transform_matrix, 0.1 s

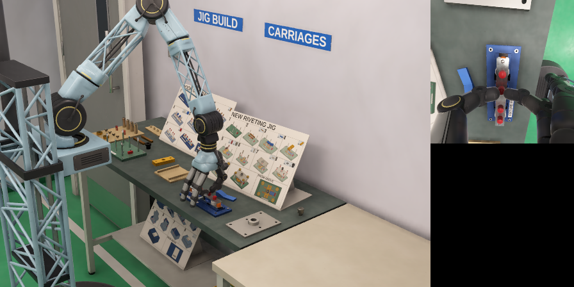R 456 -333 57, 1 0 -100, -100 3 -1, 6, tips 0 -17 158, 30 95 176, 0 12 161, -30 96 176. Base. Camera -752 -1840 1011, 59 72 -36, 77 -64 0
matrix: -0.031 -1.000 0.005 0.456 -1.000 0.031 0.004 -0.333 -0.004 -0.005 -1.000 0.057; gripper: 0.006; thumb: 0.000 -0.017 0.158; index: 0.030 0.095 0.176; middle: 0.000 0.012 0.161; ring: -0.030 0.096 0.176
base: 0.000 0.000 0.000

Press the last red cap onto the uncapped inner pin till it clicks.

matrix: -0.031 -0.999 0.006 0.456 -1.000 0.031 0.004 -0.333 -0.004 -0.005 -1.000 0.054; gripper: 0.000; thumb: 0.000 -0.010 0.154; middle: 0.000 0.000 0.154
